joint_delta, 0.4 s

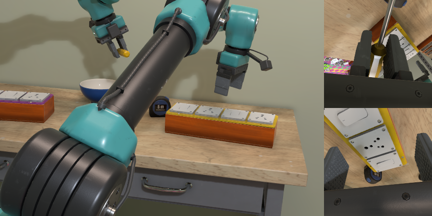R joints -13 63 47 -13 75 -72, 813 -113 160, -2 12 -99, -100 1 3, 91. L joints -4 43 72 -4 49 -123, 781 247 221, 29 -30 -91, 75 -52 41, 19. Camera -400 -595 506, 82 48 -31, 51 -86 3

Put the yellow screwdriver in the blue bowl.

R506593365428545368500 L539554441348430364482
